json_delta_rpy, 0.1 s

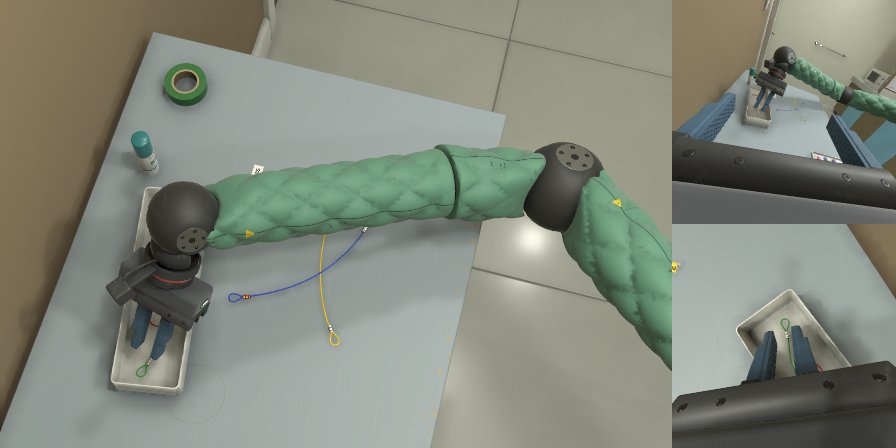R 919 -291 906, 15 57 -81, 97 -26 0, 19. L 893 9 1097, -1 -100 -7, -99 0 14, 110. Camera 600 15 2251, 9 -37 -93, -97 -26 1

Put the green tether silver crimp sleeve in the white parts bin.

{"right": {"position": {"x": -6.6, "y": -8.6, "z": 14.7}, "rotation": {"roll": 0.0, "pitch": 0.0, "yaw": -2.0}, "grip": 0.26}, "left": {"position": {"x": 0.0, "y": 0.1, "z": 0.0}}}
